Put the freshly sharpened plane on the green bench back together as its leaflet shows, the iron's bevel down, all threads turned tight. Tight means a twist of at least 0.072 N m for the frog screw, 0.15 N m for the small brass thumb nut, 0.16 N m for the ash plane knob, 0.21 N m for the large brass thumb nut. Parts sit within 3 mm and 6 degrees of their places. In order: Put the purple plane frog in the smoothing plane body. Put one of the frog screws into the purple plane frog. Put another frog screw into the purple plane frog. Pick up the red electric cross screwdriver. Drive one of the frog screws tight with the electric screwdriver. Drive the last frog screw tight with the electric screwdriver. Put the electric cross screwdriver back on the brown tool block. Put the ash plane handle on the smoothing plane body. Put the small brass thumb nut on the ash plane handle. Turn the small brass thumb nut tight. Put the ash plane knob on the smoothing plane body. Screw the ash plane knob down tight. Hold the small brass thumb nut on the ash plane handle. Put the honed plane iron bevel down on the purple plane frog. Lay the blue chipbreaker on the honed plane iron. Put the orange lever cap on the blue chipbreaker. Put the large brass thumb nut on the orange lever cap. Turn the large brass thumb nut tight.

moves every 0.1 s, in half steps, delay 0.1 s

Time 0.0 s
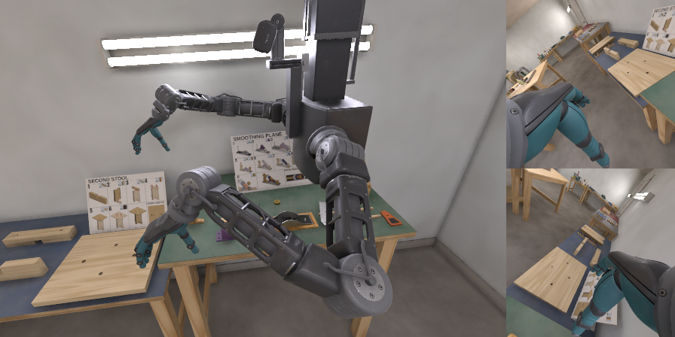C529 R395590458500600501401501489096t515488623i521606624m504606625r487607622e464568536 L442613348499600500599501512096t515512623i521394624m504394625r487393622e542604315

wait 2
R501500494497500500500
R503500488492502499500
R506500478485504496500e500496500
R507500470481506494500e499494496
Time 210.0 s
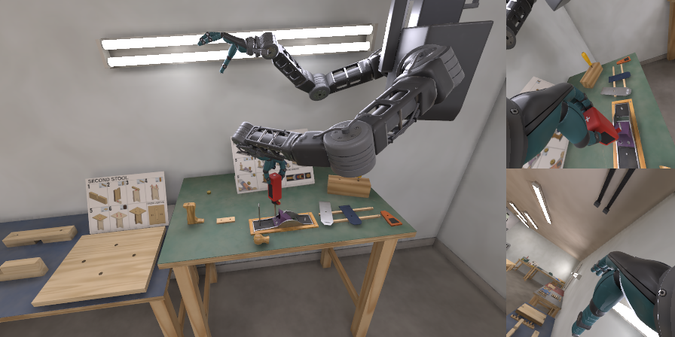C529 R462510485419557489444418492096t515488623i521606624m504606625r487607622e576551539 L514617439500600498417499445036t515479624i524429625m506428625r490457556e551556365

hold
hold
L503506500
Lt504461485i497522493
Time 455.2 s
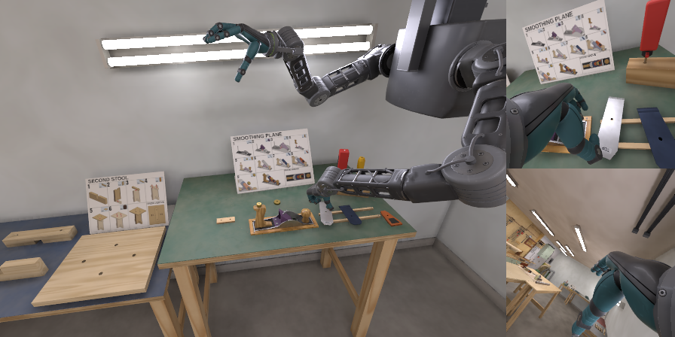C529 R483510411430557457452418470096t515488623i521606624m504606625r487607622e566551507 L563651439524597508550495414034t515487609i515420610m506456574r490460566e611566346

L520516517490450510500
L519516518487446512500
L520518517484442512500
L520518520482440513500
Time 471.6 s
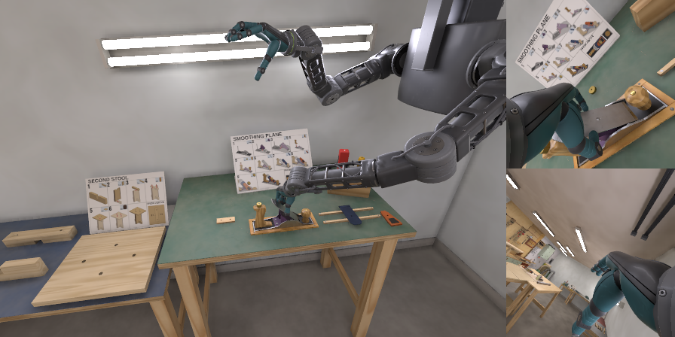C529 R496510413430557457452418470096t515488623i521606624m504606625r487607622e579551508 L523652436477597493510496401028t517483607i516424608m506455563r490457556e606569375

L496502498
L492506499
L489510498
L490510500
L489508498
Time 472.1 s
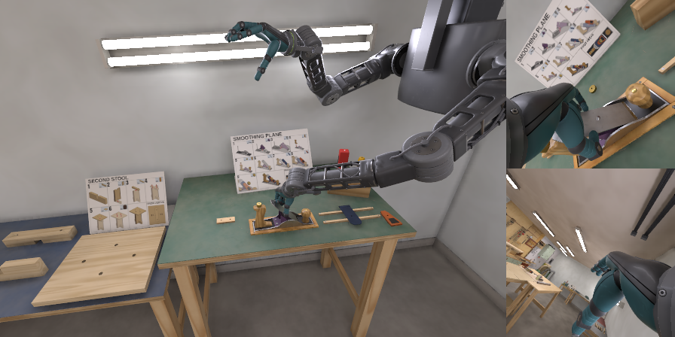C529 R496510413430557457452418470096t515488623i521606624m504606625r487607622e579551508 L522653436477597493510496401028t517482607i516424608m506455563r490457556e605570377

L490506500
L492504499
hold
hold
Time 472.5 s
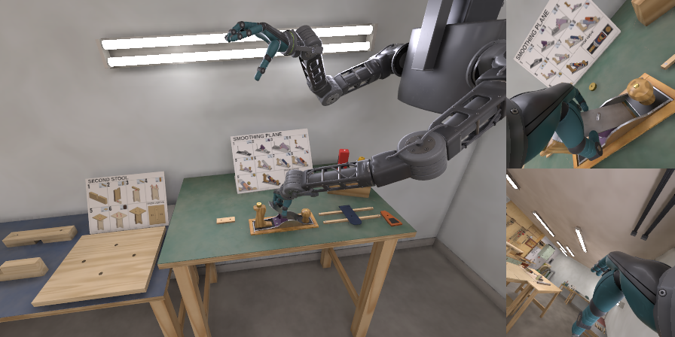C529 R496510413430557457452418470096t515488623i521606624m504606625r487607622e579551508 L520655435478597493510496401028t517483607i516424608m506455563r490457556e605570380

L500498500
hold
L500500500t500495499i501505499
Lt501500500i500501500
Lt500502501i500498500
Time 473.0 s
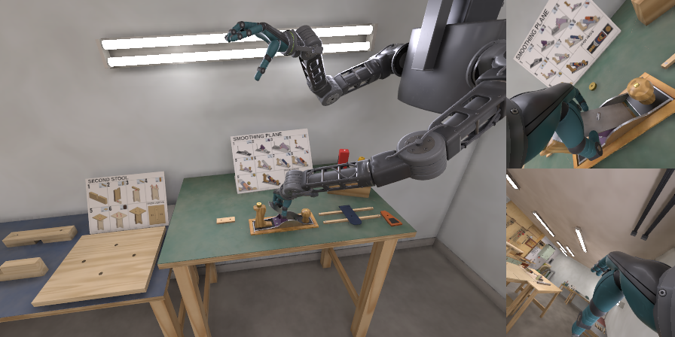C529 R496510413430557457452418470096t515488623i521606624m504606625r487607622e579551508 L520655435477597493510495401028t517483608i517424608m506455563r490457556e605570380

Lt499505503i499495503
Lt498506504i499493505m500501503r500501502
Li499496504m500501506r500501505
Lt499502502m500502507r500501505
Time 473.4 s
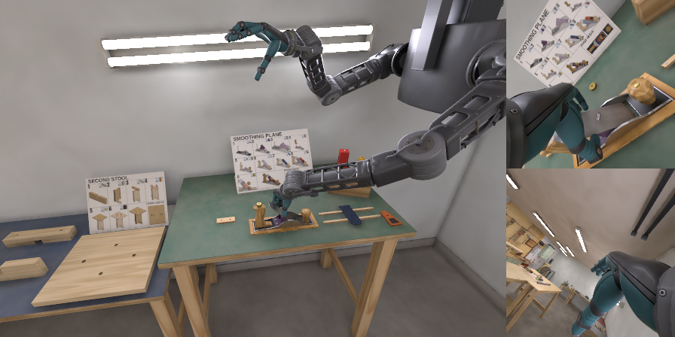C529 R496510413430557457452418470096t515488623i521606624m504606625r487607622e579551508 L520655435477597493510496401036t516488611i515418612m506456565r490458557e605570380

Lm500500506r500501503
Lm500500505r500500503
Lr500501504
L504496499r500501504
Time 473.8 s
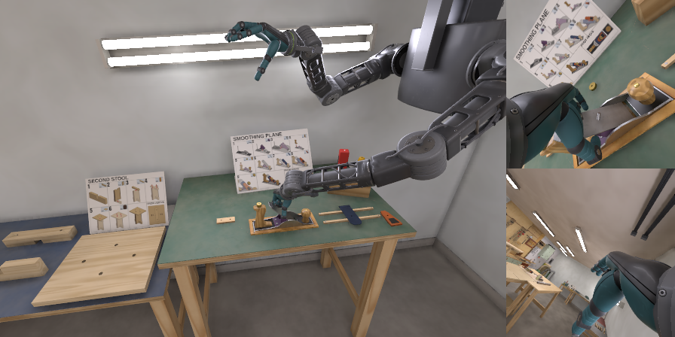C529 R496510413430557457452418470096t515488623i521606624m504606625r487607622e579551508 L520655435477597493510496401037t515489612i515417613m506456573r490459562e605570380

L511488502r500500505
L514486502r500500504
L508490501r500500501
Lr500500499
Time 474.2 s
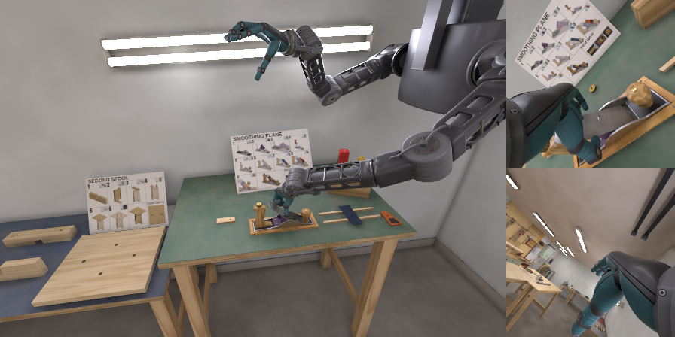C529 R496510413430557457452418470096t515488623i521606624m504606625r487607622e579551508 L522653436477597493511495401037t515489612i515417613m506456574r490460568e606570377

hold
Lr500500499
L503498500t500497496i500503496
L514488502t500496499i500504499r500500499
L524476502t500498497i500502497
